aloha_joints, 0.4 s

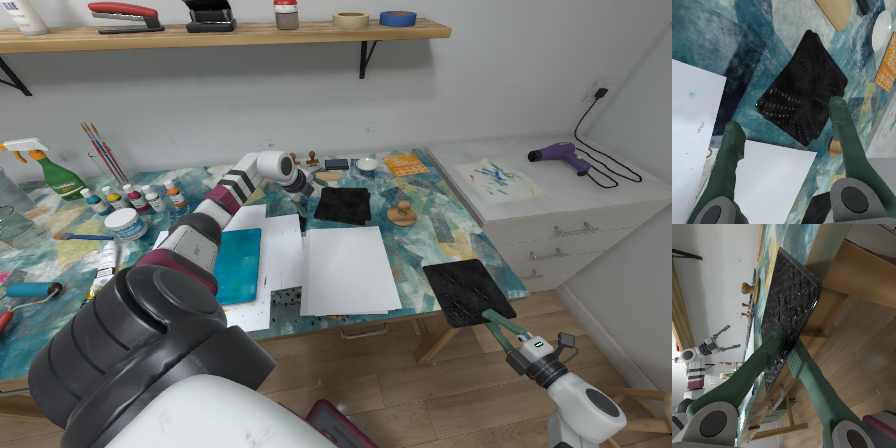R joints 18 12 48 -80 58 -18, 528 -114 3, 52 81 -26, -14 -22 -97, 1. L joints 24 53 63 -120 66 70, 545 448 85, 53 -4 -85, 85 -6 53, 100. Torso joints 745. Camera 115 47 593, 55 40 -73, 59 -81 0
[0.426, 0.933, 1.106, -2.101, 1.159, 1.229, 1.00, 0.316, 0.211, 0.843, -1.399, 1.008, -0.318, 0.01, 0.745]

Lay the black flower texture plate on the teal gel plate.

[0.424, 0.929, 1.102, -2.102, 1.154, 1.225, 1.00, 0.318, 0.210, 0.833, -1.395, 1.008, -0.328, 0.00, 0.752]
